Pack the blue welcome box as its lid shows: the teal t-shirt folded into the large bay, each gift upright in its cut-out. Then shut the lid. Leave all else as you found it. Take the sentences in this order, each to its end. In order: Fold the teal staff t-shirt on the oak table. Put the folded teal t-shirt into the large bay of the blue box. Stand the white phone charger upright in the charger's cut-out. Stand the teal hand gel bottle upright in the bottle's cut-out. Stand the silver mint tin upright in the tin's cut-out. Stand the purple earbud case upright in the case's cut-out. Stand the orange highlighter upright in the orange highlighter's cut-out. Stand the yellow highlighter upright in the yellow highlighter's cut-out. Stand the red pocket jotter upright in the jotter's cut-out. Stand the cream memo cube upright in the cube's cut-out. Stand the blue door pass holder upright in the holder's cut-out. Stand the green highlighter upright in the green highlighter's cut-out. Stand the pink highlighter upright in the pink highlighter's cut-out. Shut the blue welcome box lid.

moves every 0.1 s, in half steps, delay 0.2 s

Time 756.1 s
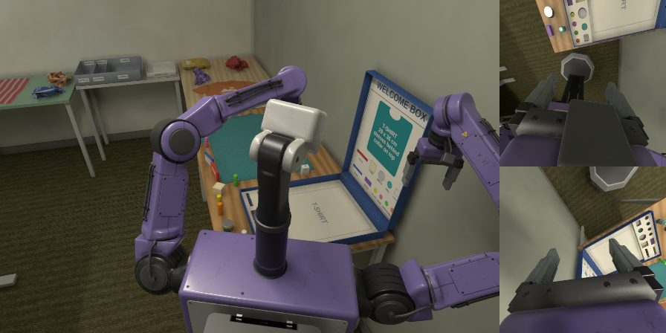C536 R621642422500600500401500516094e641629353 L530637456500600500599500484094e462595408

hold
E508502
E529506
E561513
E595520
E624526
E644531
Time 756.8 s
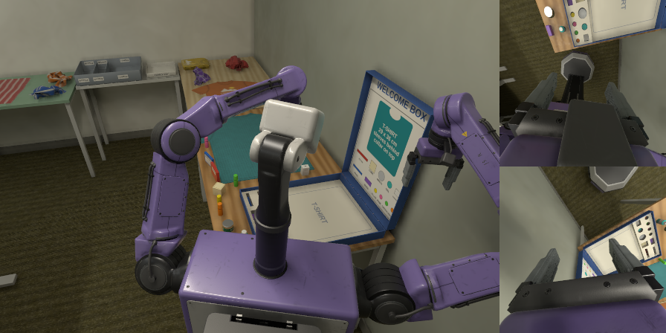C536 R621642422500600500401500516094e641629353 L530637456500600500599500484094e462595408

E654533
E652532
E639529
E615524
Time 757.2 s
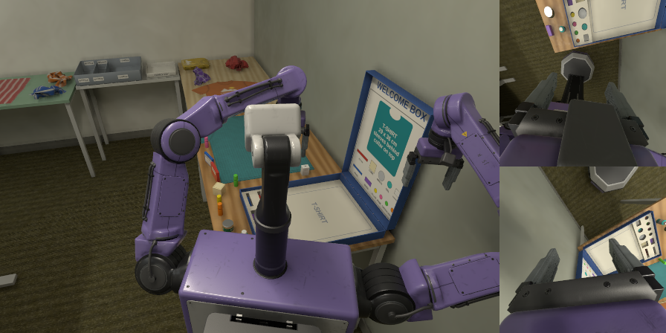C536 R621642422500600500401500516094e641629353 L530637456500600500599500484094e462595408

E581517
hold
hold
hold
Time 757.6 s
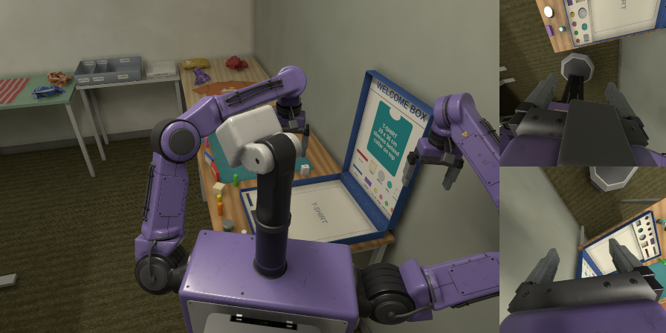C536 R621642422500600500401500516094e641629353 L530637456500600500599500484094e462595408

hold
hold
hold
hold
B500500501
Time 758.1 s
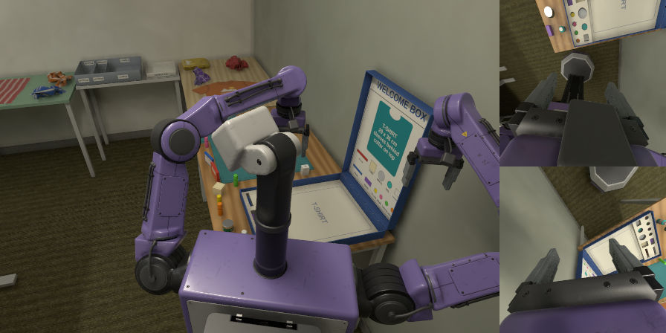C536 R621642422500600500401500516094e641629353 L530637456500600500599500484094e462595408

B500500504
B500500510
B500500517
B500500524
L497500500 B500500529
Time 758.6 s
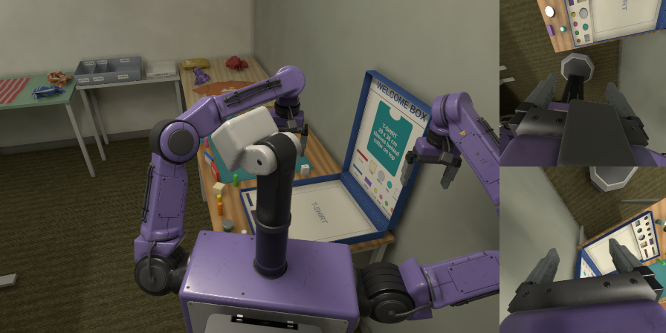C536 R619642425500600500401500513094e641629356 L528637456500600500599500487094e461595407

R497500503 L497500500 B500500535
B500500540
B500500546
B500500551
